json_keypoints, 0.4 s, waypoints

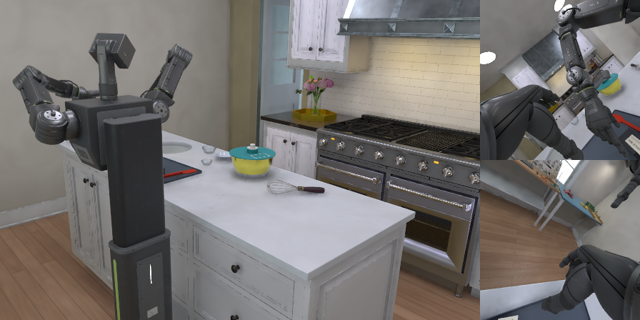R 404 -286 195, -1 -3 -100, 68 73 -3, 41, tips 13 2 104, 12 76 106, 5 36 63, -8 34 55, -18 32 50. L 475 -223 357, -18 -56 -81, 23 78 -58, 81, tips 13 11 103, 18 -89 104, 3 -90 105, -10 -89 102, -24 -88 86. Base. Camera -1365 780 711, 66 -69 -29, -72 -69 2
{"right": {"points": [405.2, -282.1, 314.7, 383.2, -308.4, 195.7, 424.9, -263.7, 193.8], "thumb": [12.6, 2.3, 104.3], "index": [12.5, 75.8, 106.0], "middle": [5.2, 36.4, 62.6], "ring": [-8.3, 33.7, 55.2], "little": [-17.9, 32.4, 50.1]}, "left": {"points": [496.2, -156.3, 454.3, 486.6, -184.1, 327.6, 463.4, -262.3, 386.4], "thumb": [13.0, 10.7, 103.2], "index": [18.0, -88.7, 104.3], "middle": [3.5, -89.6, 105.5], "ring": [-10.4, -89.4, 102.5], "little": [-23.7, -87.7, 85.9]}, "base": [0.0, 0.0, 0.000]}

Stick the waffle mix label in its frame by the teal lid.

{"right": {"points": [395.5, -251.9, 250.3, 375.9, -312.8, 146.6, 391.7, -276.7, 131.1], "thumb": [12.5, 13.2, 104.3], "index": [12.6, 61.2, 105.5], "middle": [4.9, 35.9, 63.3], "ring": [-8.4, 33.7, 55.1], "little": [-17.6, 32.9, 50.5]}, "left": {"points": [496.7, -156.1, 454.1, 487.1, -183.9, 327.4, 463.9, -262.1, 386.3], "thumb": [12.9, 10.8, 103.5], "index": [17.9, -89.0, 104.8], "middle": [3.6, -89.3, 105.3], "ring": [-10.3, -89.6, 102.4], "little": [-23.0, -87.0, 85.7]}}
